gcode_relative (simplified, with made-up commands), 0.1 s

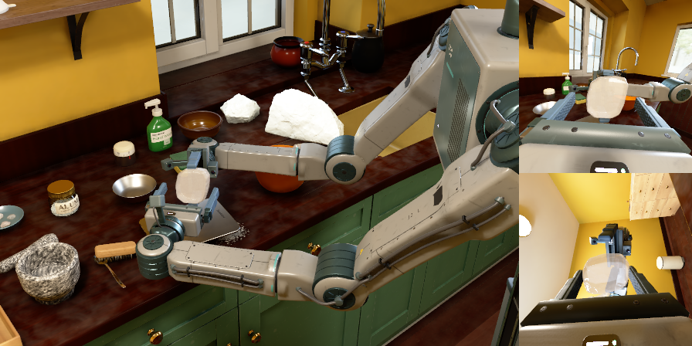R 655 -124 197, -6 98 17, -1 17 -99, 82. L 658 -96 195, -11 -99 8, -99 11 2, 110. Camera 380 982 909, 10 -85 -52, -99 -11 -1

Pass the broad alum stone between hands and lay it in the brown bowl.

T1 G91 G1 X0.0 Y0.0 Z0.0 A0.0 B0.0 C0.0 S72.0
T2 G91 G1 X-0.6 Y-3.2 Z0.3
